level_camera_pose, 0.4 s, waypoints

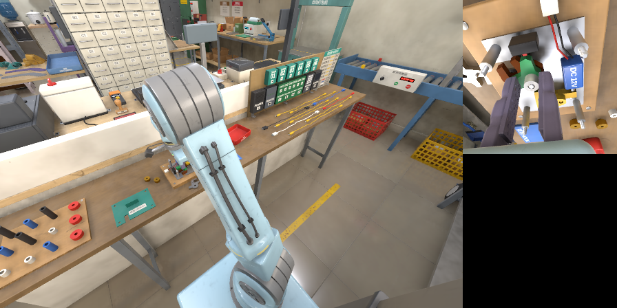R -205 487 485, 1 100 0, -60 0 80, 21. Base. Camera 541, 0 67 74, 100 0 0
R449622371501600500440500580021 B500500500

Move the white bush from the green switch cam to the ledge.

R449622371501600500440500580000
